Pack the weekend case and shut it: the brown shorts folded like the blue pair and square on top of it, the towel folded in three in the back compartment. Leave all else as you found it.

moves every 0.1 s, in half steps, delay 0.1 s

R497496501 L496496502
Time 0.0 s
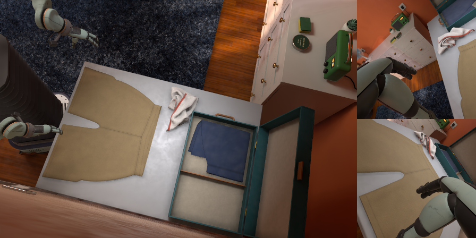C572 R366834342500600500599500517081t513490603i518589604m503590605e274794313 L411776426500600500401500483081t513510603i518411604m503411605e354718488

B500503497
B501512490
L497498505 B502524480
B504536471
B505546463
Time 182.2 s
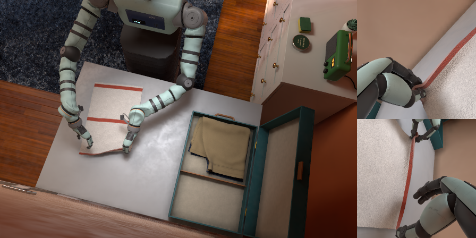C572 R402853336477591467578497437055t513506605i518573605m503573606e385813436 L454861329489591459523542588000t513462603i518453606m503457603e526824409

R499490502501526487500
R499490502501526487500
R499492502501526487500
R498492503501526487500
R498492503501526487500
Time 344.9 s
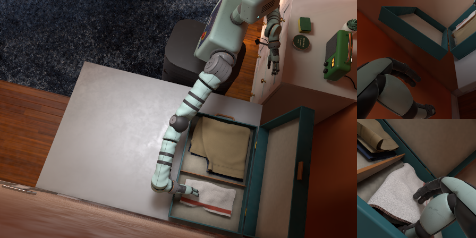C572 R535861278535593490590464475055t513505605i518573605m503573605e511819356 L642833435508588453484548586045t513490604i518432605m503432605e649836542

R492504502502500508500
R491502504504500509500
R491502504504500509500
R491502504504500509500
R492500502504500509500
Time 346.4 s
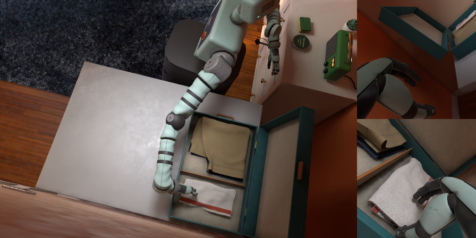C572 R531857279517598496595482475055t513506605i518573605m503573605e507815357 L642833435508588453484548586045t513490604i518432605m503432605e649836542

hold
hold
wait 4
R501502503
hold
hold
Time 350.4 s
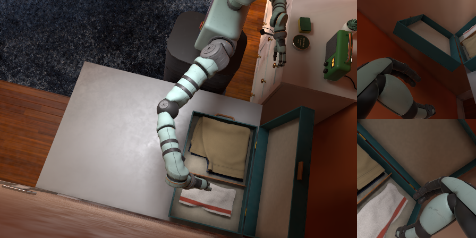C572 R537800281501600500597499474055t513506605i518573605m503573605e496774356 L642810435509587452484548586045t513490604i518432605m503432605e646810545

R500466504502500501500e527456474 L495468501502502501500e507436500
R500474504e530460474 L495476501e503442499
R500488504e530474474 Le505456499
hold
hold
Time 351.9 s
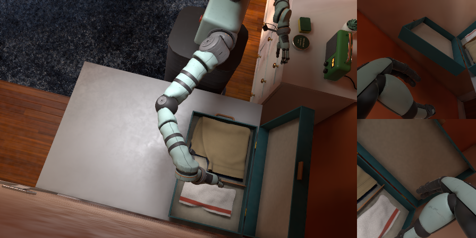C572 R546785284504600498596496474081t513490604i518589604m503589605e494765357 L643803435508588453484548586045t513490604i518432605m503432605e643798547

R556458527499500490500
R558458528499500490500
R561458527499498490500
R561456527501498491500
R559458526502498489500
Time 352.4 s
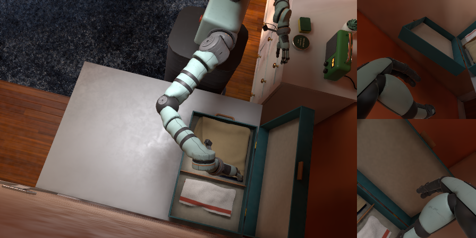C572 R563772290511599496596488474081t513490603i518589604m503589605e495763355 L642803435508588453484548586045t513490604i518432605m503432605e643798547

R560460525501498491500
R563460524
R565462523
R565462523
R565464523503498499500
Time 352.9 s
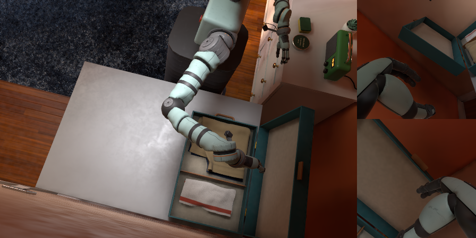C572 R583760296515599496595484474081t513490603i518589604m503589605e503755349 L642803435508588453484548586045t513490604i518432605m503432605e643798547

R565466521502498501500
R560466520502498501500
R555470522
R545476523503496499500
R536478522502496501500
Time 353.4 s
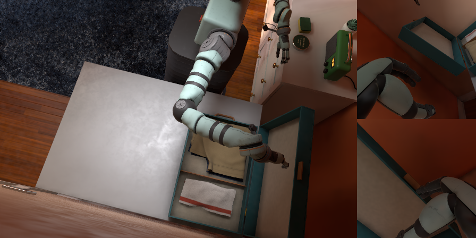C572 R598751298514599497596486474081t513490603i518589604m503589605e511747345 L643803435508588453484548586045t513490604i518432605m503432605e643799547

R524486519
hold
hold
hold
hold
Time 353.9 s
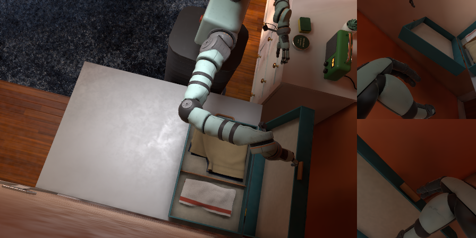C572 R604748299513599497596486474081t513490603i518589604m503589605e515743344 L643803435508588453484548586045t513490604i518432605m503432605e643799547

hold
R499500518
hold
R500500516
hold
hold
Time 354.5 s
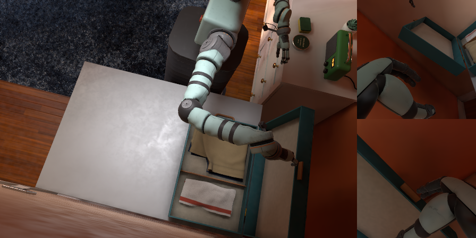C572 R604748300513599497596486475081t513490603i518589604m503589605e515743344 L643803435508588453484548586045t513490604i518432605m503432605e643798547

R509502512
R522502511503496502500
R529502506
R534502506502496504500
R536502506502496504500
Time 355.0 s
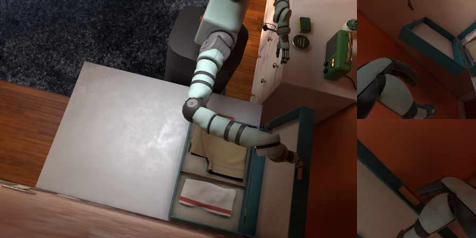C572 R611749298511599498596489475081t513490603i518589604m503589605e520737343 L643803435508588453484548586045t513490604i518432605m503432605e643799547

R537502504
R537502501501498503500
R535502500501498505500e621414520
R534506502500500504500e627432519
R535516505500502504500
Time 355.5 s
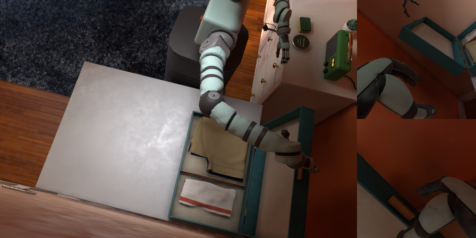C572 R623750294508600499597492477081t513490603i518589604m503589605e531725345 L643803435508588453484548586045t513490604i518432605m503432605e643798547

R531516507500500504500
R530522516500498504500e628492512
R524522519500498504500e619506512
R514520520502498504500e610516511
R503512525e597512510
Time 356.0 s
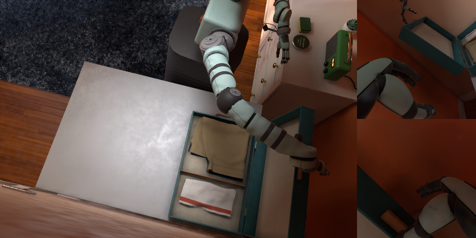C572 R634755292505600499597495477081t513490603i518589604m503589605e545720346 L643803435508588453484548586045t513490604i518432605m503432605e643799547

R496510530
hold
R494508536500494504500
hold
hold
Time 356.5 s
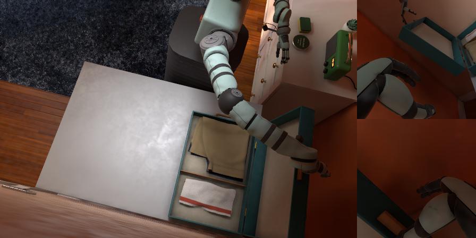C572 R635755291505600499597495476081t513490603i518589604m503589605e547721346 L642803435508588453484548586045t513490604i518432605m503432605e643798547

hold
hold
R493510535
R493514535
R494518534
R494520534
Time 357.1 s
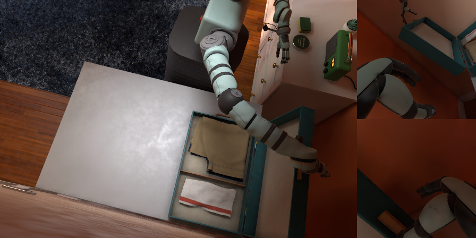C572 R635756291505600499597495476081t513490603i518589604m503589605e547721346 L642803435508588453484548586045t513490604i518432605m503432605e643798547

R491518534
R491518534
R492518533
R490518531
R490518531
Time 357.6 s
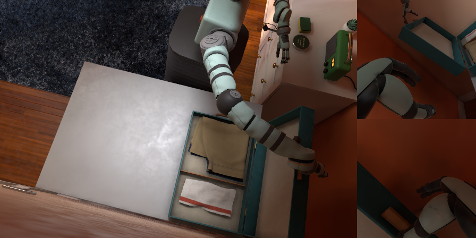C572 R634759291505600499597495476081t513490603i518589604m503589605e546722345 L643803435508588453484548586045t513490604i518432605m503432605e643798547

R491516530501496503500
R491516530
R491516530
R490514529
R490514529
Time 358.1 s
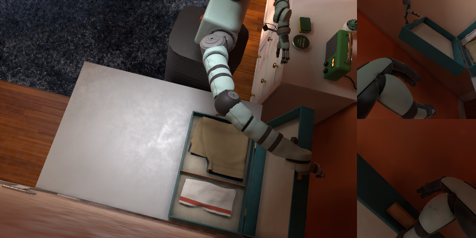C572 R634762291505600499597495476081t513490603i518589604m503589605e544723345 L643803435508588453484548586045t513490604i518432605m503432605e643798547

R491514527
R489514526
R489514526501498503500
R490514524
R490514524
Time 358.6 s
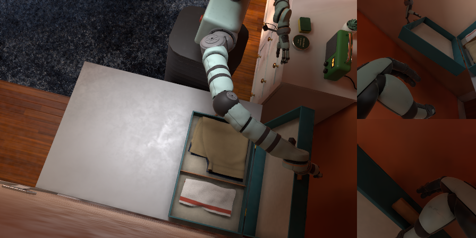C572 R633765291505600499597495476081t513490603i518589604m503589605e543723345 L643803435508588453484548586045t513490604i518432605m503432605e643798547

R490512524
R489512522
R489512522
R486510522
R488510520499500502500
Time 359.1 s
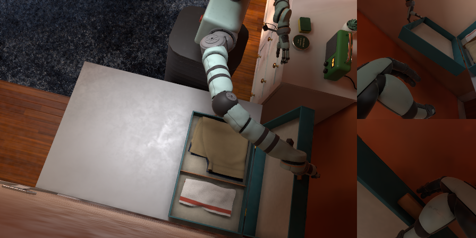C572 R632768291505600499597495477081t513490603i518589604m503589605e542724345 L643803435508588453484548586045t513490604i518432605m503432605e643798547

R488510520
R486508519
R487508518
R488506516
hold
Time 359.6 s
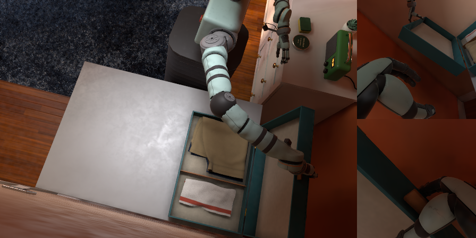C572 R632771292506600499597494476081t513490603i518590604m503589605e541724344 L642803435508588453484548586045t513490604i518432605m503432605e643798547

R488502516i500498501
Ri500497501
hold
R483498516
R477496514i500497501
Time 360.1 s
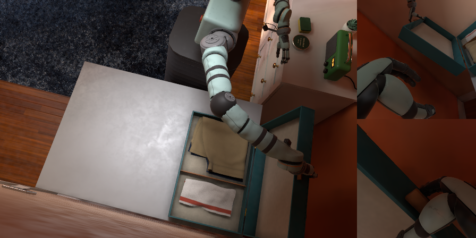C572 R632771292506600499597494476081t513489603i518590604m503589605e541724344 L643803435508588453484548586045t513490604i518432605m503432605e643798547

R472494516
R468494518i500496502
R462494519500502504500i500495502
R461494518
R459492517i500495502
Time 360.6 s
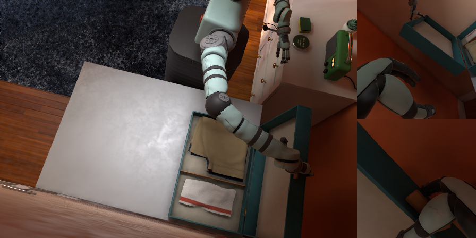C572 R628771293505600499597495476081t513489603i518591604m503589605e536725344 L643803435508588453484548586045t513490604i518432605m503432605e643798547

R458492519501500503500
R458494519
R457496521
R459496522
R461496521503498502500
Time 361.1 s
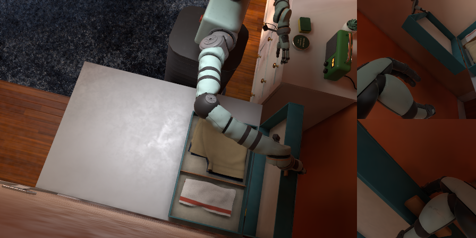C572 R619769296504600498597495476081t513489603i518587605m503589605e524730344 L643803435508588453484548586045t513490604i518432605m503432605e643798547

R464498520i500499500
R464498520503498499500
R464500520i500501500
R466500521503500499500e534488495
R466500521i501504499
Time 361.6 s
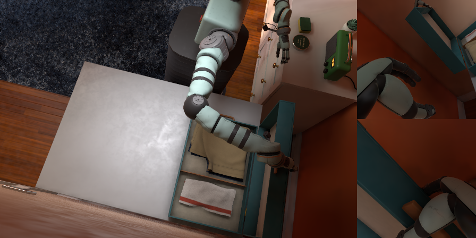C572 R612769298505600498597495477081t513489603i517584606m503589605e518734345 L643803435508588453484548586045t513490604i518432605m503432605e643798547

R467500520503498499500i501504499
R468504522503498499500
R469504523501498498500i500502499 L492504502
R470506522502498497500i500502499
R470506519
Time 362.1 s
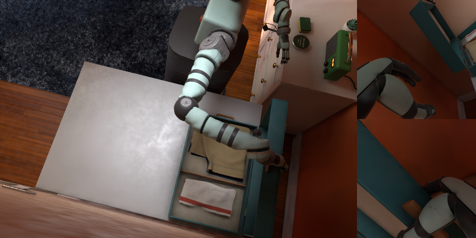C572 R603769299506600497597493475081t513489603i518589604m503589605e510742346 L642803435508588453484548586045t513490604i518432605m503432605e643798547

R470506519504498498500i500503499
R471508520502498497500
R471506517502500497500
R472506516502500497500
R472508516500500496500i499500500
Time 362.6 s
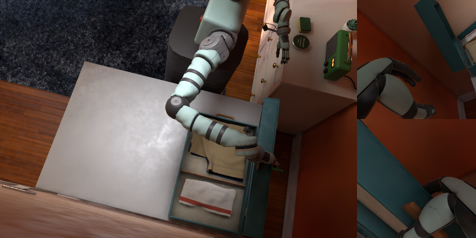C572 R595770301509600497596491474081t513489603i518591604m503589605e503748349 L642803435508588453484548586045t513490604i518432605m503432605e643798547

R470510515500500496500i499499500
R471510513500500496500
R472510511500500496500i500499501
R474508512500500496500
R477508512500500496500
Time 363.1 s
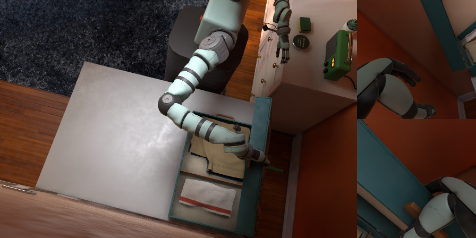C572 R588772303512599495595487473081t513489603i517590604m503589605e496754354 L642803435508588453484548586045t513490604i518432605m503432605e643798547

R479508511500498496500
R482506510500498496500
R488504509
hold
hold
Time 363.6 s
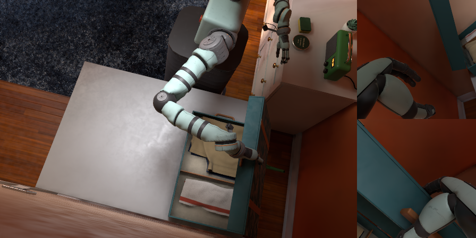C572 R583774305516599494595483473081t513489603i517588605m503589605e492758357 L642803435508588453484548586045t513490604i518432605m503432605e643798547

hold
R491504506501500498500
R484506507500500496500
R479508508501500494500
R475510510500500493500
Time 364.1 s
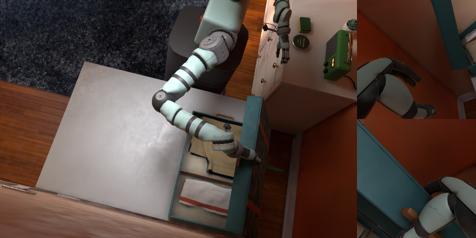C572 R581775305517598493594482473081t513489603i517587605m503589605e491759359 L642803435508588453484548586045t513490604i518432605m503432605e643798547

R472512511501500491500
R470512510502502489500
R468514511499502490500
R468516511499500490500
R468516511499500490500
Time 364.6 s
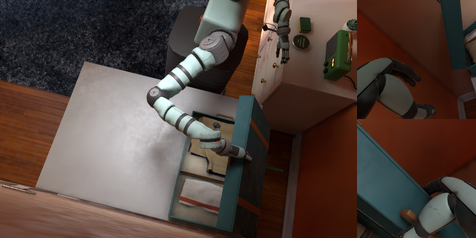C572 R573778307525596492592473472081t513489603i517587605m503589605e485766365 L642803435508588453484548586045t513490604i518432605m503432605e643798547

R470518510499500490500
R470518510499500490500
R469518509498502492500
R469520509498502492500
R470520510499500490500
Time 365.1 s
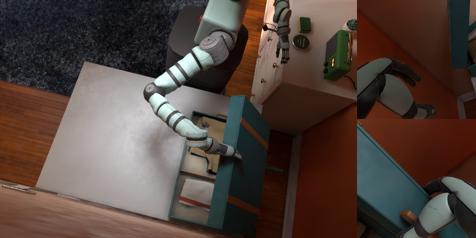C572 R566782309533594489589465471081t513489603i517587605m503589605e482775374 L642803435508588453484548586045t513490604i518432605m503432605e643798547

R470520510499500490500
R470522510498502492500
R471522508498502492500
R471522508496502491500t500501500
R471524508496504491500
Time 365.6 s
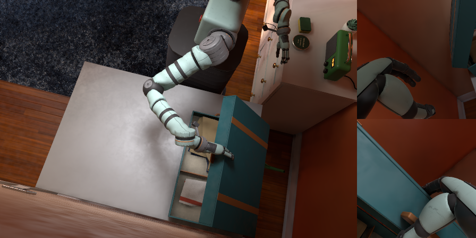C572 R558788311542590486585456471081t513489603i517587605m503589605e480784383 L642803435508588453484548586045t513490604i518432605m503432605e643798547

R473524507499504490500
R473524507499502490500
R471526508498502492500
R473526507498502492500
R473526507498502492500
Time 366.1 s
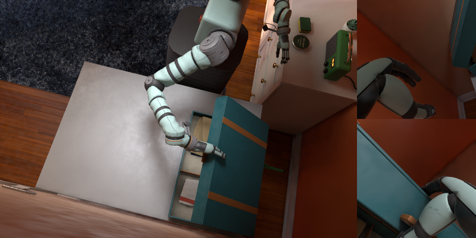C572 R552794312550585482580447470081t513489603i517588605m503589605e482793391 L642803435508588453484548586045t513490604i518432605m503432605e643798547

R474526508498502492500t500501500
R474528508498502492500
R477528507498502492500t500502500
R477530507498502492500
R477530507496500491500t501502501
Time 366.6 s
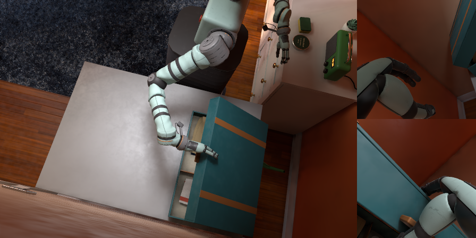C572 R546801314556580478574439470081t512491603i517588605m503589605e485800398 L642803435508588453484548586045t513490604i518432605m503432605e643798547

R477530507496502491500t501503501
R480530506497502493500t501504501
R480530506497502493500
R480532506498502492500t501502500
R480532506498502492500
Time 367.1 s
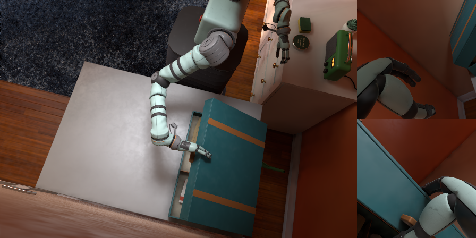C572 R540808315563573474568432472081t513493603i517588605m503589605e489806403 L642803435508588453484548586045t513490604i518432605m503432605e643798547

R480532506497502493500t502501500
R480532506497502493500
R481532507500502493500
R481532507500502493500
R482532506499500495500
